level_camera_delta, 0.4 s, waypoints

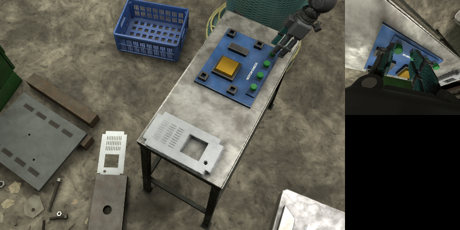R 379 1010 791, -37 93 -9, -21 -17 -96, 42. Base. Camera 1721, -2 89 45, 100 2 0

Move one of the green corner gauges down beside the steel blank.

R495496506490459539500 B500500500
